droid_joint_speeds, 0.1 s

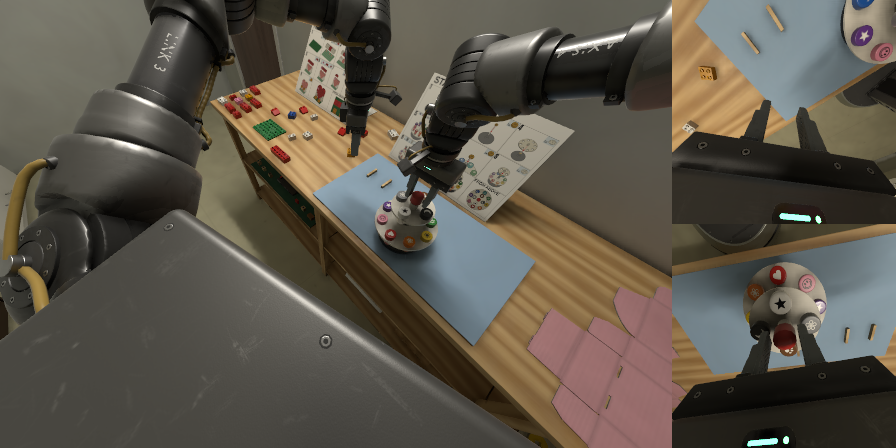R joints 121 -16 -129 80 -47 37 -157, 518 63 184, 0 0 -100, 22 97 0, 38. L joints 117 26 -128 85 -66 26 -101, 595 282 193, 0 0 -100, -93 -38 0, 37. Torso joints 674. Camera 110 39 598, 47 30 -83, 54 -84 0

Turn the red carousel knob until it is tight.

[0.00, -0.01, 0.00, -0.01, 0.00, 0.01, -0.01, 0.66, 0.00, 0.01, 0.00, 0.01, 0.00, -0.01, 0.00, 0.66, 0.000]
